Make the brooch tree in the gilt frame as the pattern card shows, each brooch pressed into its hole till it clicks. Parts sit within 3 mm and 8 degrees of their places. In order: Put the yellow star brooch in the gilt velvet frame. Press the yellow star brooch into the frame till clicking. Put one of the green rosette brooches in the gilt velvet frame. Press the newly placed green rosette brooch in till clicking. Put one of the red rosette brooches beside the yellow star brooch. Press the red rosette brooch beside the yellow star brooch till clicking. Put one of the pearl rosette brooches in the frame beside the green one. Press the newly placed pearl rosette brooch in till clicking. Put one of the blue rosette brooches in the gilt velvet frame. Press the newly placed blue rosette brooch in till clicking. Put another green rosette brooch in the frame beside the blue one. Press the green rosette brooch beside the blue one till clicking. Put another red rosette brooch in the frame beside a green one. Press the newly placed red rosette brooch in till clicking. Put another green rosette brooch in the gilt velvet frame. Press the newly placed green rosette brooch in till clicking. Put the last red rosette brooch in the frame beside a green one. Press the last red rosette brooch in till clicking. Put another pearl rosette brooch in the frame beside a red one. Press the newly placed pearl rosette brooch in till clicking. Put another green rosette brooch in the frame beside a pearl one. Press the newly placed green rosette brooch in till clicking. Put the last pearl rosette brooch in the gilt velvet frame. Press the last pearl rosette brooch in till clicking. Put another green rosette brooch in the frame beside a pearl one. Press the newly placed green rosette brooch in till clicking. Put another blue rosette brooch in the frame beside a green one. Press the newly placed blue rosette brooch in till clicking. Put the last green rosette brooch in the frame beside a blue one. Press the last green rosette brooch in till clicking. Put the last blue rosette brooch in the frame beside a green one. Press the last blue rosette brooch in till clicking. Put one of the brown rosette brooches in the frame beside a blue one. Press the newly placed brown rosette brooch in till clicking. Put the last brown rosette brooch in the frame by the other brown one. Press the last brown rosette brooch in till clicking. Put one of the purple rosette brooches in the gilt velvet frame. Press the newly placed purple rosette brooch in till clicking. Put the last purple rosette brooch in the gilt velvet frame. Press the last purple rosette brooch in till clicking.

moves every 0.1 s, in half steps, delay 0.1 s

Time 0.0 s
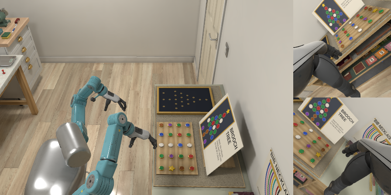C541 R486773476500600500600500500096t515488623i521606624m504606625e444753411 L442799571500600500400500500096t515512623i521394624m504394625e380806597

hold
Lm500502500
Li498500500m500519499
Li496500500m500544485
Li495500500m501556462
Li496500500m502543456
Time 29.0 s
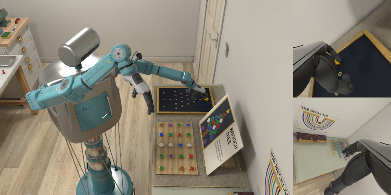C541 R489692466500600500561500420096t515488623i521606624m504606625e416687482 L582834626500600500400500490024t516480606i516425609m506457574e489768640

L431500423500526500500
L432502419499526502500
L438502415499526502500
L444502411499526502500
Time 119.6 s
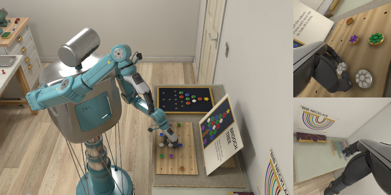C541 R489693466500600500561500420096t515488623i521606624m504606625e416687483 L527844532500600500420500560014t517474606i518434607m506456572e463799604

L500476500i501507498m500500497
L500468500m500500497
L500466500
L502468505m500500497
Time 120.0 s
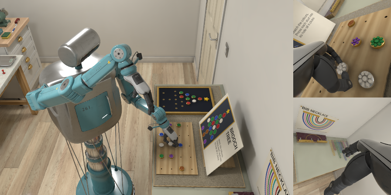C541 R489692466500600500561500420096t515488623i521606624m504606625e416687483 L527840532500600500420500560014t517474607i518434608m506456568e464799604

L509476527500496500500
L516484555500490500500m500500497
L521490581500484500500
L524494595500482500500
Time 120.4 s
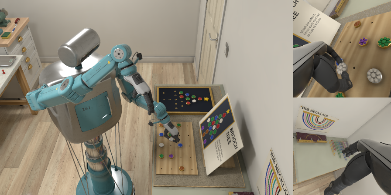C541 R489693465500600500561500420096t515488623i521606624m504606625e416687483 L529835538500600500418500558014t517474607i518434608m506456565e464798608

L528498602500482500500m500499498
L530500603500482500500
L530502603502482501500
L528502602502484501500
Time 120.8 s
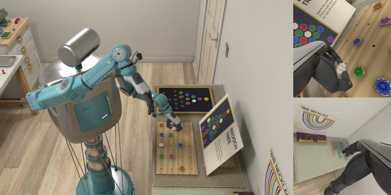C541 R489692466500600500561500420096t515488623i521606624m504606625e416687483 L535834559500600499411500546015t517474607i518434608m506455563e460794620

L528500602500484500500
L528500602501482498500
L528500602501480498500
L528500602502482501500
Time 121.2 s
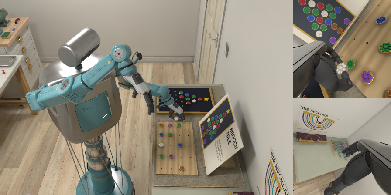C541 R489692466500600500561500420096t515488623i521606624m504606625e416687483 L541834582500600500406500534015t517474607i518434608m506455563e457789630

L528500602502482501500
L528500602501482498500
L528500602500482500500
L529500600500482500500
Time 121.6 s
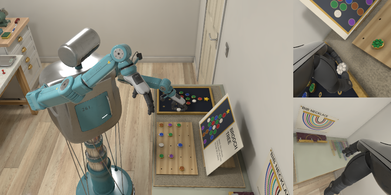C541 R489693466500600500561500420096t515488623i521606624m504606625e416687483 L547834604500600500402500521015t517474607i518434608m506455563e456784636

L529502600501482498500
L526504597503484499500
L523504577502486501500
L516506555500490500500
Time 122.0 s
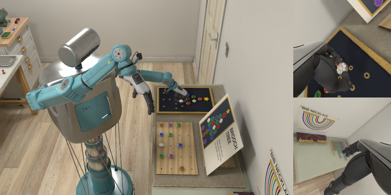C541 R489692466500600500561500420096t515488623i521606624m504606625e416687483 L553834626500600500400500509015t517474607i518434608m506455563e458779641

L507504528
L501502509
hold
hold
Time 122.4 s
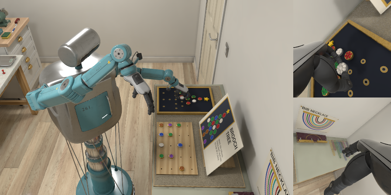C541 R489692466500600500561500420096t515488623i521606624m504606625e416687483 L555835633500600500400500504015t517474607i518434608m506455563e459778642

L501512496
L500524496
L499528497
L501522498
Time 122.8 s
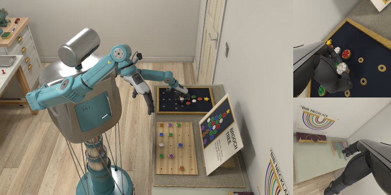C541 R489692466500600500561500420096t515488623i521606624m504606625e416687483 L554839633500600500400500504015t517474607i518434608m506455563e460779641

L500518500
L500512500
L500508500
hold
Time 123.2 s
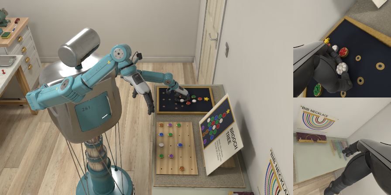C541 R489692466500600500561500420096t515488623i521606624m504606625e416687483 L555842633500600500400500504015t517474607i518434608m506455563e460780640

hold
hold
hold
Lt500497499i501505498
Lt500499499i500502499
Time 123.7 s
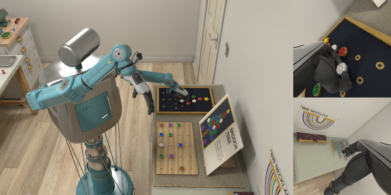C541 R489692466500600500561500420096t515488623i521606624m504606625e416687483 L555842633500600500400500504015t517474607i518434608m506455563e460780640

Lt500501500i500499500
Lt500502500i500499500
Lt500503500i500498500
Lt500503500i500498500
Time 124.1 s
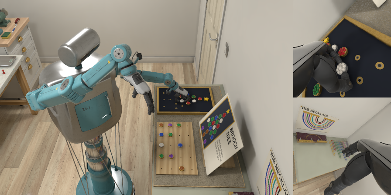C541 R489692466500600500561500420096t515488623i521606624m504606625e416687483 L555842632500600500400500504017t517475607i517432608m506455563e460780640

Lt499505500i499494500m500500502
Lt500503500m500501506
Li499497499m500502507
Lm500501508
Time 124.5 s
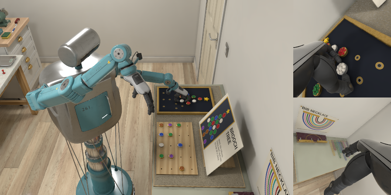C541 R489692466500600500561500420096t515488623i521606624m504606625e416687483 L555842632500600500400500504023t516480607i517427608m506456566e460780640

L500498500m500500506
L500492500
L497484501m500500502
L483480504m500500501
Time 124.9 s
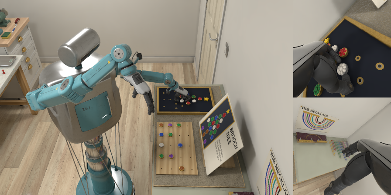C541 R489693466500600500561500420096t515488623i521606624m504606625e416687483 L555841632500600500400500504023t517480607i517427607m506457573e460780640

L470482506
L471490504
L482500504500498500500
L490516503
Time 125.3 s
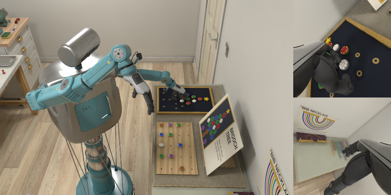C541 R489692466500600500561500420096t515488623i521606624m504606625e416687483 L549838633500600500400500504023t517480607i517427607m506457574e455779642

L497526501
L500524500
L497526501
L496524500i499497504
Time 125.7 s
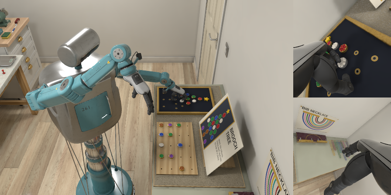C541 R489692465500600500561500420096t515488623i521606624m504606625e416687483 L549840634502600500400502503022t517480607i517429604m506457574e454779641

hold
Li499496506
Li499495506
L494518500
L494502500i498494507
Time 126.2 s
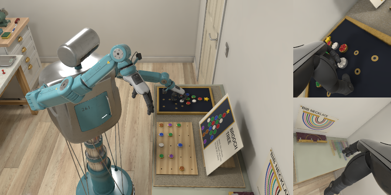C541 R489692465500600500561500420096t515488623i521606624m504606625e416687483 L550841634503600500400503503022t516480607i517429605m506457574e454780641

L496484494502502507500i498494507
L495472473500510504500i499494505
L495468445499518502500i500497501
L493476416500526500500i501502497
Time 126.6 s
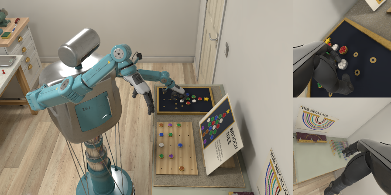C541 R489693466500600500561500420096t515488623i521606624m504606625e416687483 L548837631500600500400500506025t516480607i515423612m506457574e453778642

L492488397502530501500i501504496
L491496388500532500500
L491500388499532502500
L491500388499532502500
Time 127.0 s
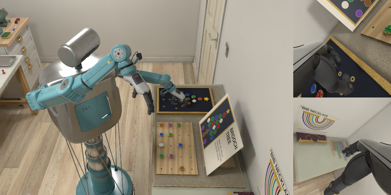C541 R489692466500600500561500420096t515488623i521606624m504606625e416687483 L546834607500600500405500530024t517480607i517426608m506457574e457780640

L491500388500532500500
L488506389498530499500e533522470
L490514396498530499500
L493522421497524501500
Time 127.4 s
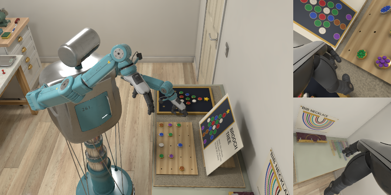C541 R489692466500600500561500420096t515488623i521606624m504606625e416687483 L545834586500600501413500549024t517480607i517426608m506457574e463783636

L496528449500518500500
L498520476500510500500
L498506493
hold
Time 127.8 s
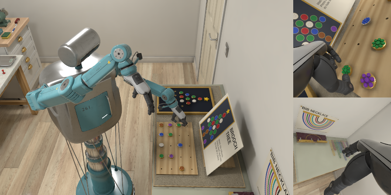C541 R489693466500600500561500420096t515488623i521606624m504606625e416687483 L544839574500600501420500560023t517480607i517426608m506457574e468786632

hold
L501518503t500499500i500503500
L501534503t500497500i500505500
L500530500i500505500
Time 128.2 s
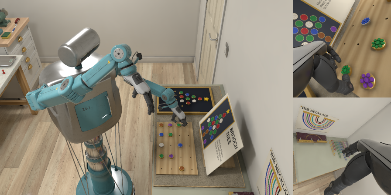C541 R489692466500600500561500420096t515488623i521606624m504606625e416687483 L544841574500600500420500560023t517480607i517427608m506457574e467786632

L500516500t501497500i501505500
Lt501497500i501505500
Lt501497499i501505500
Lt500497500i500505500
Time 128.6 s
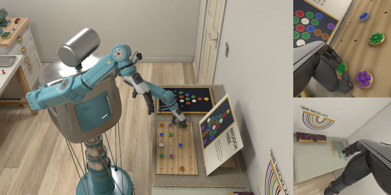C541 R489692466500600500561500420096t515488623i521606624m504606625e416687483 L544844574501600500420500560017t517476607i517433608m506457574e467786631

Lt500500499i500501499
Lt499498499i500503499m500500498
Lt500496498i501504498m500500497
Lm500500497
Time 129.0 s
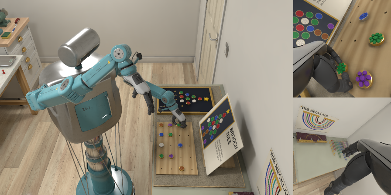C541 R489693466500600500561500420096t515488623i521606624m504606625e416687483 L544844574500600500420500560015t517475606i517434607m506457572e467787631

L497496501t500495499i501506499m500500497
L497488501m500500497
L500476500i501507498m500500497
L500468500m500500497
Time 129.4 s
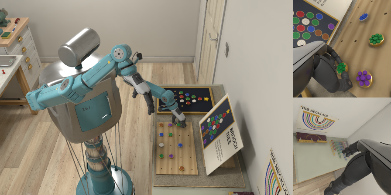C541 R489693466500600500561500420096t515488623i521606624m504606625e416687483 L543843574500600500420500560014t517474607i518434608m506456569e467786631

L500466500
L502470505500498500500m500500497
L508476529499488502500
L514482559499478502500m500500497
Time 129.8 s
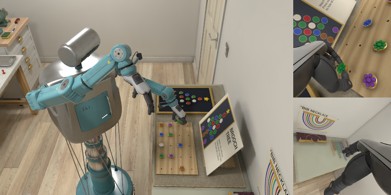C541 R489692466500600500561500420096t515488623i521606624m504606625e416687483 L544836575500600500419500559014t517474607i518434608m506456566e468785633

L518490584500470500500
L521496598500464500500
L525500605500460500500m500499499
L524500607501460498500
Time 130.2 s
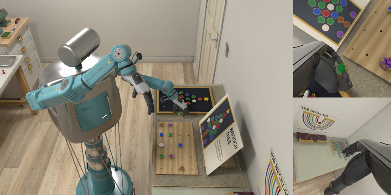C541 R489692466500600500561500420096t515488623i521606624m504606625e416687483 L548834594499600499408500538014t517474607i518434608m506456564e463783636

L525502605503460499500
L522502600502462501500
L519506580500470500500
L513508556500480500500
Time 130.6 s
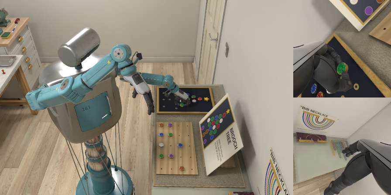C541 R489692466500600500561500420096t515488623i521606624m504606625e416687483 L553834616499600500401499511014t517474607i518434608m506455563e459782637

L507504528503488499500
L503500510503496499500
hold
hold
L501514498
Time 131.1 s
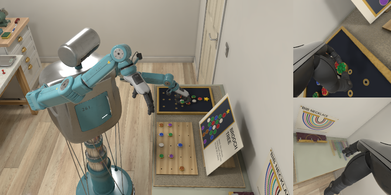C541 R489692466500600500561500420096t515488623i521606624m504606625e416687483 L554835621500600500400500504014t517474607i518434608m506455563e459783637

L500526496
L499526497
L500522500
L500518500
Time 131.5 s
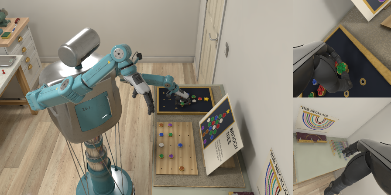C541 R489693466500600500561500420096t515488623i521606624m504606625e416687483 L554839621500600500400500504014t517474607i518434608m506455563e459784636

L500514500
hold
hold
hold
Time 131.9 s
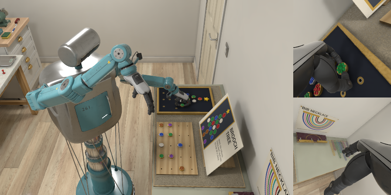C541 R489692466500600500561500420096t515488623i521606624m504606625e416687483 L554842621500600500400500504014t517474607i518434608m506455563e460784635

Lt501497499i501505498
Lt500499499i500502499
Lt500501500i500499500
Lt500502500
Lt500503500i500498500
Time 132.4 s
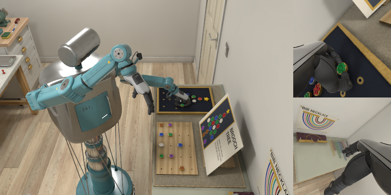C541 R489692466500600500561500420096t515488623i521606624m504606625e416687483 L554842621500600500400500504016t517475607i517433608m506455563e460784635

Lt500503500i500498500
Lt499505500i499494500m500500502
Lt499503500m500501506
Lm500502507
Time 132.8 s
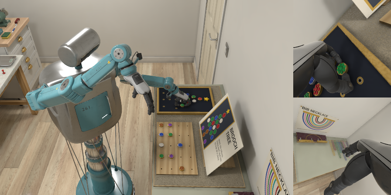C541 R489692466500600500561500420096t515488623i521606624m504606625e416687483 L554842621500600500400500504022t516479607i517429608m506456564e460784635

Li500499499m500501507
Lm500500506
L500494500
L497486501t501500500
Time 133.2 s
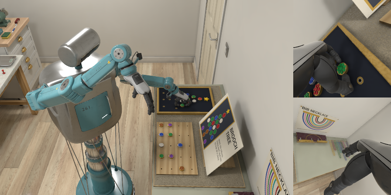C541 R489692466500600500561500420096t515488623i521606624m504606625e416687483 L554842621500600500400500504023t516480607i517427607m506457573e460784635

L484480503
L471482504
L471490504
L480500503
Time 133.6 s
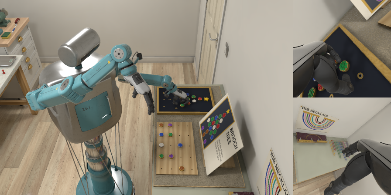C541 R489692466500600500561500420096t515488623i521606624m504606625e416687483 L550838621500600500400500504023t517480607i517427607m506457574e456783637

L490516503
L497526501
L500524500
L496526500
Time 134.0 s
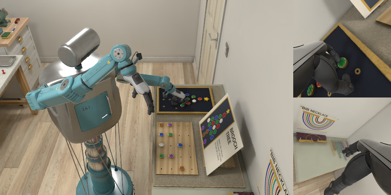C541 R489692466500600500561500420096t515488623i521606624m504606625e416687483 L549840622501600500400501504023t517480607i517429605m506457574e454784636

L496524500i499497504
L494522500
Li499496506
hold
L494518500i499495507
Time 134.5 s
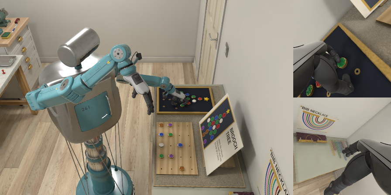C541 R489692466500600500561500420096t515488623i521606624m504606625e416687483 L549841622503600500400503504022t517480607i517429604m506457574e453784636

L494502500i498494507
L493484495
L488474476500506504500i499494505
L480470450499512502500i500498501
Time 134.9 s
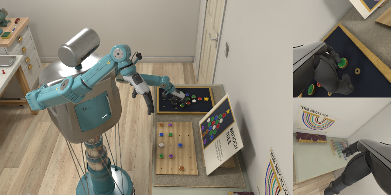C541 R489693466500600500561500420096t515488623i521606624m504606625e416687483 L548839621501600500400501504024t517480607i516425610m506457574e453783637

L467478422499516502500i501503497
L461488404500518500500i501504496
L460496395500520500500
L460498395499520502500
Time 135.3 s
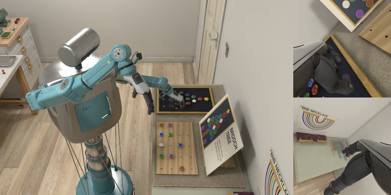C541 R489692466500600500561500420096t515488623i521606624m504606625e416687483 L542834606500600500401500515024t517480607i516426609m506457574e450785635

L458500395499520502500
L458500395500520500500e501514479
L458500395500520500500e511510487
L458500397499520502500
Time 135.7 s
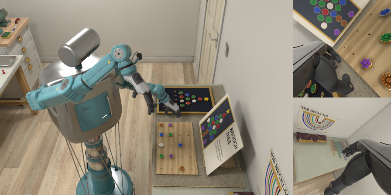C541 R489692466500600500561500420096t515488623i521606624m504606625e416687483 L533834583500600500404500529023t517480607i517427608m506457574e449789629

L459500397497520501500
L460500395498520499500
L458500395500520500500e530516471
L458500397500520500500e536516471
